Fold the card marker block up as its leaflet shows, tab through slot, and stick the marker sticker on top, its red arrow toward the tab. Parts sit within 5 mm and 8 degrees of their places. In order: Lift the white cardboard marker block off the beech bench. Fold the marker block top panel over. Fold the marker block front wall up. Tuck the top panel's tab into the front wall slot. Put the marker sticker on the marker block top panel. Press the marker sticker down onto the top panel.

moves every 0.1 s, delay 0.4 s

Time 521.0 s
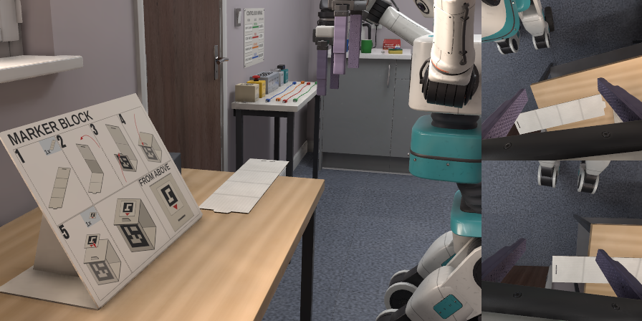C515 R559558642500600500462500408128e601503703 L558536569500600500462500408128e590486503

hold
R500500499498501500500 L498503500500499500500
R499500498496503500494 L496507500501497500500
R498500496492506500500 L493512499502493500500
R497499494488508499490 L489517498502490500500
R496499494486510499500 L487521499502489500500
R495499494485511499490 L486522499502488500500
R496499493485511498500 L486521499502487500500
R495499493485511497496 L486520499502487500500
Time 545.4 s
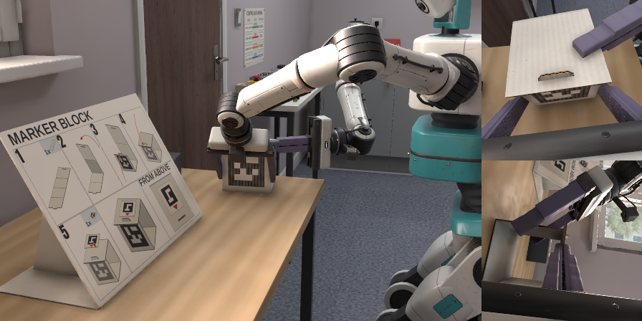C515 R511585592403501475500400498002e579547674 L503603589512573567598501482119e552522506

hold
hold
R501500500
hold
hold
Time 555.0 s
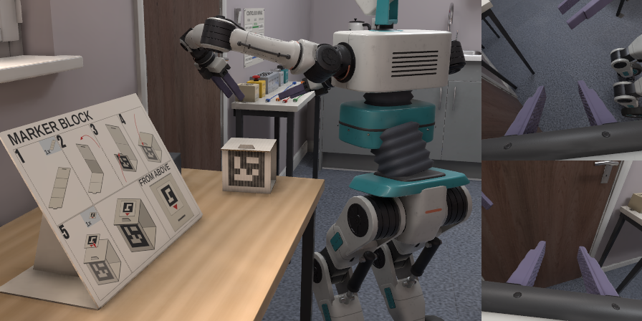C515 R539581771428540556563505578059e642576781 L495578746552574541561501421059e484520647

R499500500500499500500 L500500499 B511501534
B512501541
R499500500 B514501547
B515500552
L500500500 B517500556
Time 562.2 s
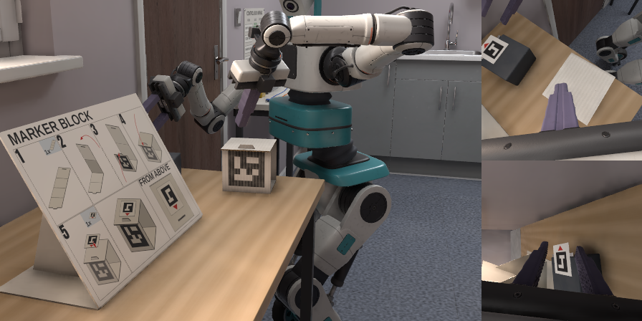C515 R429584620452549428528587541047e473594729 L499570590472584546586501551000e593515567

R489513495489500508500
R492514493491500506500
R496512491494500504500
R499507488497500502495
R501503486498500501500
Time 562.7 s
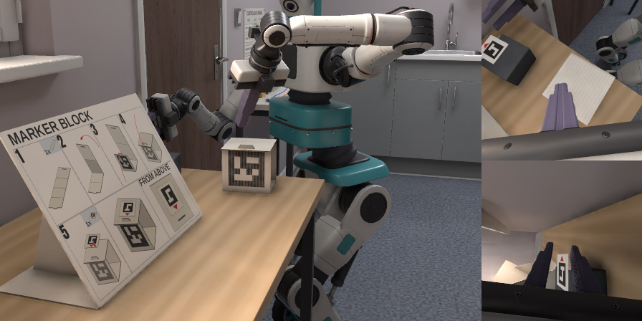C515 R422590617447525419514597521032e481603737 L499570590472584546586501551000e593515567

R502501486
R502500489
R501499493
R500500497
hold
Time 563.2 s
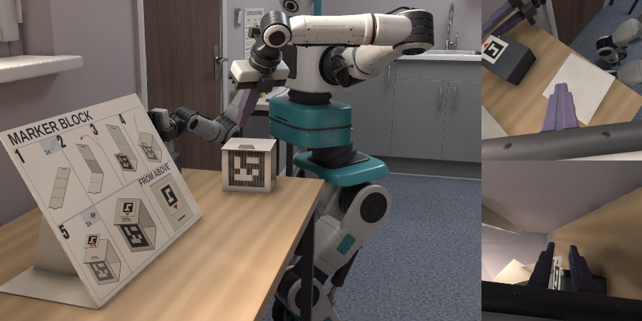C515 R422594610446517418510599514027e485605732 L499570590472584546586501551000e593515567

hold
R500500500500500500473
hold
hold
hold
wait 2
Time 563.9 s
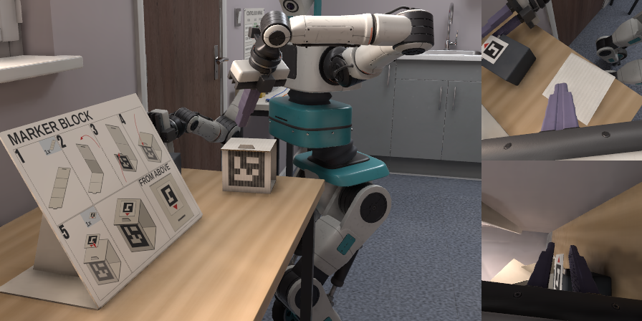C515 R422594608446517418510599514027e485605730 L499570590472584546586501551000e593515567

hold
hold
R500498499
R500495499
R500491500
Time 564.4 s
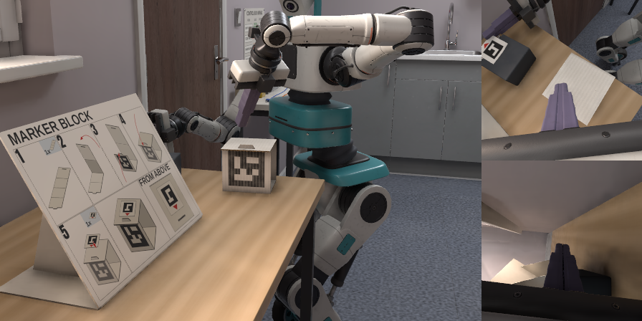C515 R422594608446517418510599514000e485605730 L499570590472584546586501551000e593515567

R500488500
R500482500
R500478500
R500480500
R500486500e496496496
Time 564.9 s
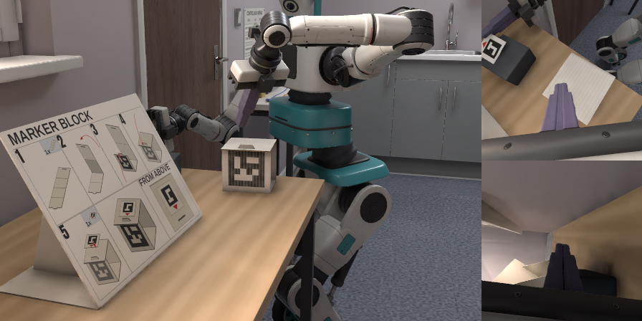C515 R422591608446517418510599514000e484604730 L499570590472584546586501551000e593515567

R500492500e499499497
R500498500e500500499
hold
hold
R507499497498499502500 L502499502499501500500
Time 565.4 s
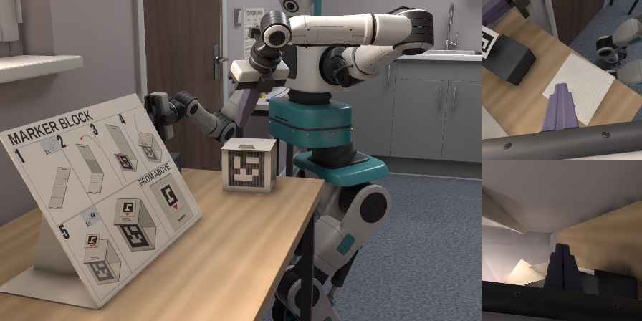C515 R422581608446517418510599514000e481601728 L499570590472584546586501551000e593515567

R514498494496498505500 L504497504
R524496491493495507500 L506496506498501499500
R530495489491492508500 L507496507498501498500
R531495489490489508500 L506496507498501498500
R532495488491487507500 L506496507498502498500
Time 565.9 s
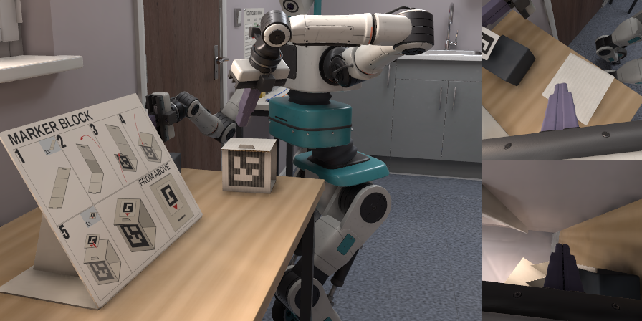C515 R425581607446513417506599511000e483603728 L500569591472585546586501550000e593515568

R530495489492485506500 L506496507498502498500
R529495490493483505500 L506496506498501499500
R527496491495483503500 L506496505498501499500
R527496492496483503500 L505497505499501499500
R526496493497482502500 L505497506499501499500
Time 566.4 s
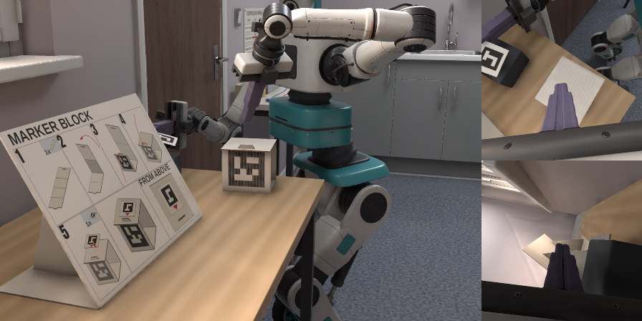C515 R441578601463493408493600495000e486606732 L503567594476587543588500548000e594514568

R525497494499482502500 L505497505498501499500
R525497494500482501500 L505497504498501499500
R525497494500481501500 L505497505499501499500
R524497494501481501500 L504497505499501499500
R524497495502482501500 L504497504498501499500
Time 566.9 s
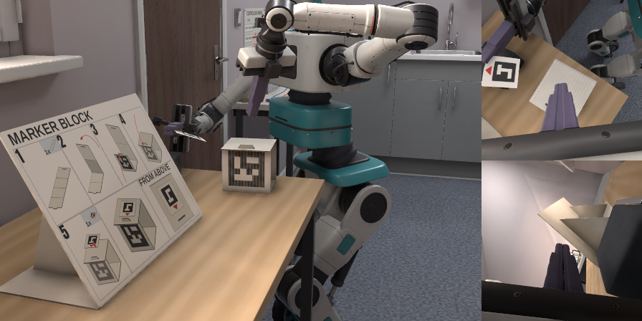C515 R457576596498483401491598483000e467591737 L506565598479589540589500547000e595512570

R525497495503482501500 L504497504
R525497496504482502500 L505497505499501499500
R525497496505483502500e493463477 L505497505498501499500
R524498496506483502500e498467474 L504497505498500499500
R524497496507483502500e503473474 L504497504499500499500
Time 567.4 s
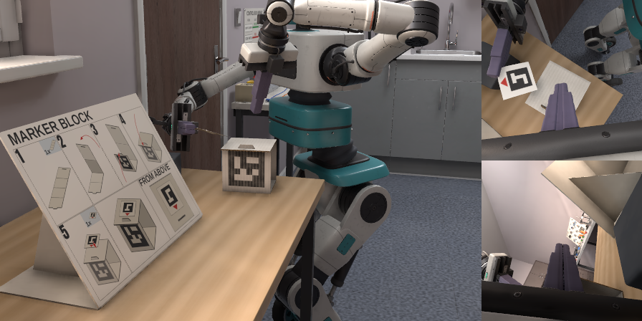C515 R471574594533485407496598483000e456571730 L509564600481591537589500545000e596511570

R524498496508484503500e505474471 L505497504499501499500
R524498497508485504500e507474472 L505497505498501499500
R524497497509485504500 L504496505498501499500
R524497497510486504500 L504496504498501499500
R522498497510488505500 L505497504
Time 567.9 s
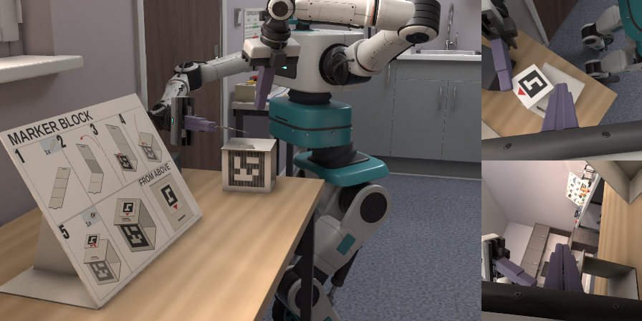C515 R485573592561497421496600493000e456555716 L511562603483592535590500544000e597509572

R517499498508491505500 L504498504499500500500
R511499499505494503500 L502499503
R506500500503497501500
R502500500
hold
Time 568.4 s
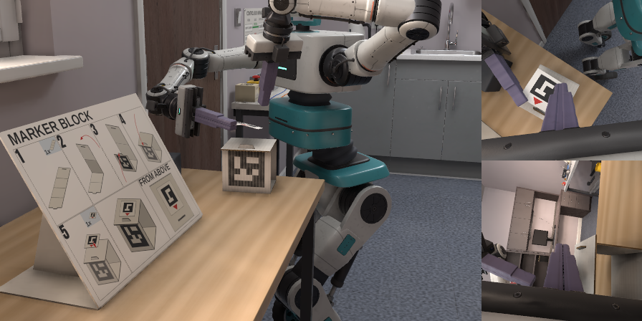C515 R496571591577514438488599507000e462545704 L513560605485594532590500543000e597507573

hold
R500503500 L499506501
R500507500 L499514503
R500512500 L498523506
R501515500 L496529507
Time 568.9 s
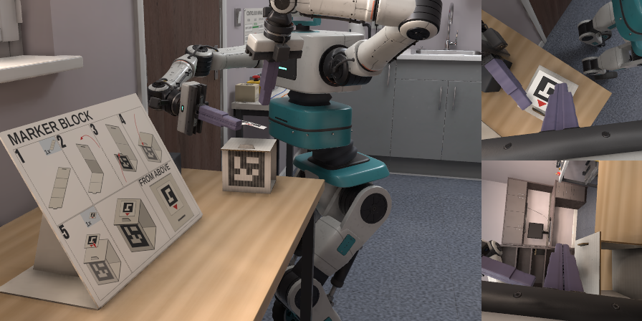C515 R498571591579518442486598511000e465543700 L514560606485594531590500543000e598507573

R501515501 L497529507
R500514501500501500500 L498527505
R500510500 L499523502
R500506500 L500518500
L500515500
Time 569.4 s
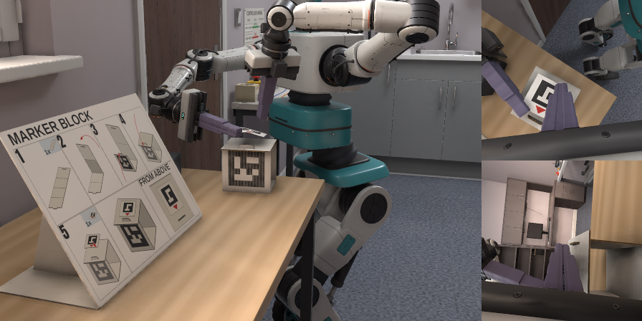C515 R498577591580517442486598511000e466546700 L512571608485594532590500543000e596509572

L500512501
L500509500
L500506500
R500498500
R500497500500500500512
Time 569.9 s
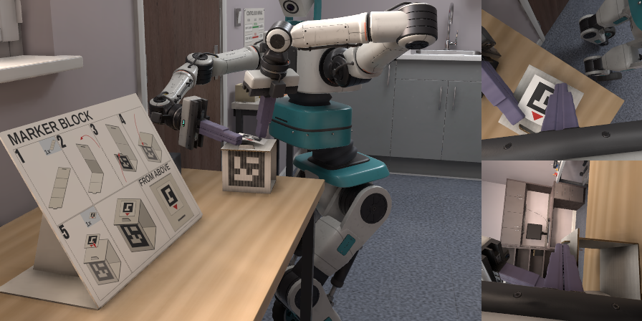C515 R498581591579517441486598511000e466549700 L512583609485594532590500543000e595513569

R500497500
hold
hold
hold
hold
